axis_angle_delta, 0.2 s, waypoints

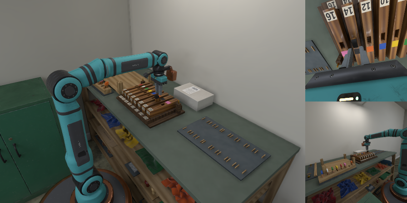R 608 93 1008, 0 0 -100, -7 100 0, 21. Base. Camera -12 -847 1610, 45 73 -51, 85 -53 -1

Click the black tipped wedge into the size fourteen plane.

position: 0.0 0.0 0.0; rotation: 0.71 0.69 0.17 0.1; gripper: 0.0
base: 0.0 0.0 0.0
